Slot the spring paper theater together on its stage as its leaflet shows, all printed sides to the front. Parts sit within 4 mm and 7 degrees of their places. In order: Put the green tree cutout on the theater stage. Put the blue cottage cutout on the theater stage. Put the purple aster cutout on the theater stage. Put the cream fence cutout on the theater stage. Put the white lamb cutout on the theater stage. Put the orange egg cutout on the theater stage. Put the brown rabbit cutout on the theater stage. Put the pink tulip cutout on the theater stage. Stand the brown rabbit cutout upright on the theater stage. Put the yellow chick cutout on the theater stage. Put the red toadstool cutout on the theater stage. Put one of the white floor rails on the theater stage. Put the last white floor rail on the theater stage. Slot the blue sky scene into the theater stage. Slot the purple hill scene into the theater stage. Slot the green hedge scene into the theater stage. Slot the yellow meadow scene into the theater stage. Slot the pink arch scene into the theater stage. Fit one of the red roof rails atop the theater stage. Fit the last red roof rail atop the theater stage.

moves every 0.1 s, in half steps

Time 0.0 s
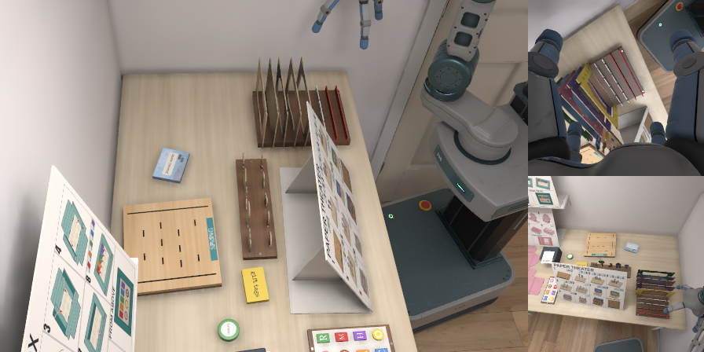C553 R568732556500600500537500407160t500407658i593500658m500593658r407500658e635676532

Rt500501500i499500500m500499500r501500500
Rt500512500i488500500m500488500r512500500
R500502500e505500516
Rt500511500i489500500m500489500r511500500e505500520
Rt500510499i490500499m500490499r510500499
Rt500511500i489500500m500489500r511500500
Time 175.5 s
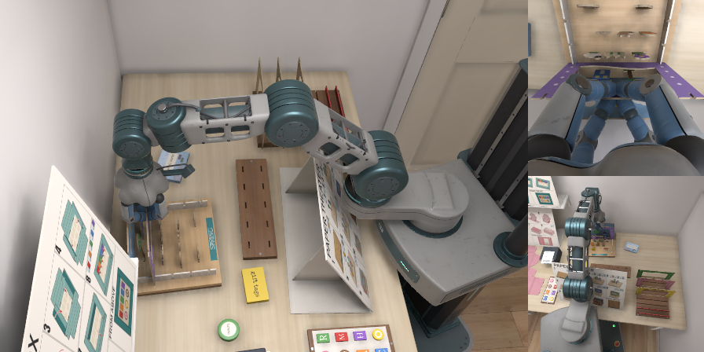C553 R451761417500600500443500418003t500489656i511500656m500512656r488500656e522685426

R498508502i473498481m501476484r525498483
R500508502i473498481m501476484r525498483
Ri473498481m501476484r525498483
Ri473498481m501476484r525498483
Ri473498481m501476484r525498483
Ri473498481m501476484r525498483
Rt500513493i479498487m501481489r519498488
R500498500t500504498i493499496m500494497r507499497
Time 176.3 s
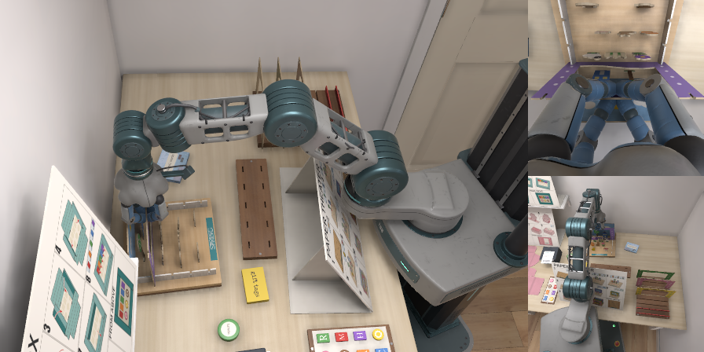C553 R451762417500600499443499418004t500489656i511500656m500512656r488500656e521685426

R500496500t500499500i501500500m500501500r499500500
Rt500497500i503500500m500503500r497500500
Rt500495500i505500500m500505500r495500500
Rt500489500i512500500m500511500r489500500
Rt500487500i513500500m500513500r487500500
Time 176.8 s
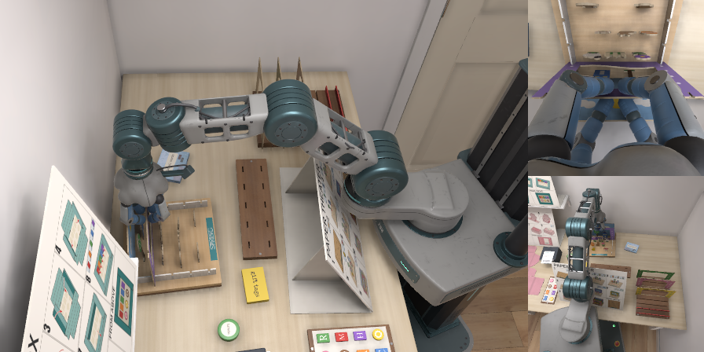C553 R451762417500600499443499418016t500483656i517500657m500518656r483500656e521685426

Rt500492501i508500501m500507501r493500501
Rt500498501m500502501
R500496500
R500482500i499500500
R502466502502500500500
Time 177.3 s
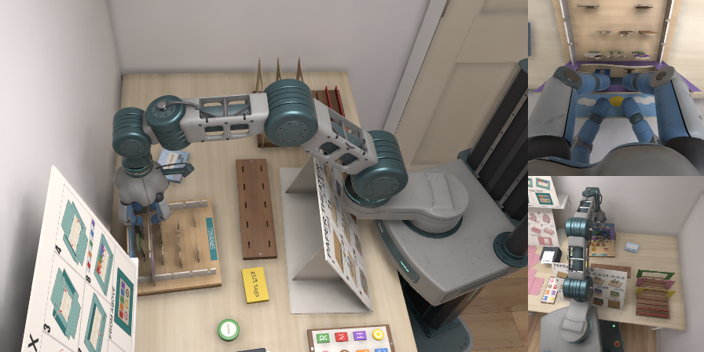C553 R451759418500600499443499418029t500476657i525500658m500524657r475500657e522685426

R506460510
R513464520t500504500i496500500m500496500r504500500
R525476543t500505498i492500497m500493497r507500497
R536486565t500503500i497500500m500497500r504500500
R546490583500502500500t500506497i491500496m500492496r509500496
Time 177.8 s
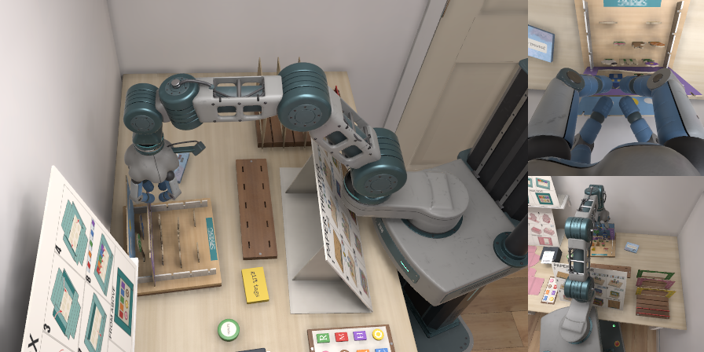C553 R456753426500600500443500418021t500480656i519500656m500520656r480500656e527679431

R553490591t500499501i501500501m500501501r499500501
R555492595500502500500t500504499i493500498m500494498r506500498
R555492595t500497502i504500502m500504502r496500502
R555494596500502498500m500503502r497500502
R555494597502504498500
